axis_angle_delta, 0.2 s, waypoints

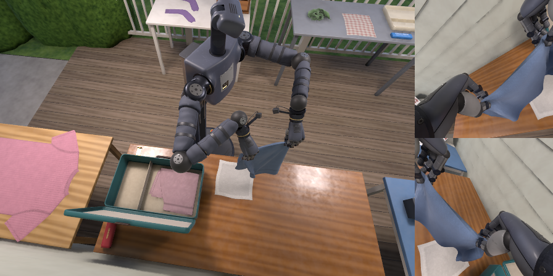R 433 -256 441, 3 -1 -100, 92 -38 3, 1, tips 18 33 125, 21 51 126, 2 47 125, -12 47 122, -28 49 110. L 556 -90 442, 2 -2 -100, -63 78 -3, 0, tips 15 -36 125, 22 -51 126, 6 -51 127, -13 -48 122, -28 -49 109. Base. Camera 502 -710 1392, -27 38 -88, 81 58 0

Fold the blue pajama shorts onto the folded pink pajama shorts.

right position: -0.1 0.0 0.1; rotation: -0.08 -0.26 0.96 0.5; gripper: 0.0; thumb: 0.2 3.9 -1.9; index: -0.3 -2.3 -1.1; middle: 0.3 -1.0 -0.6; ring: 0.0 0.1 0.0; little: 0.0 0.0 0.0
left position: -0.2 0.0 0.1; rotation: 0.09 -0.99 0.07 0.3; gripper: 0.0; thumb: 0.4 -3.8 -1.9; index: -0.3 2.3 -1.1; middle: -0.1 1.4 -0.8; ring: 0.0 0.0 -0.1; little: 0.0 -0.1 0.0
base: -0.5 0.0 -6.9
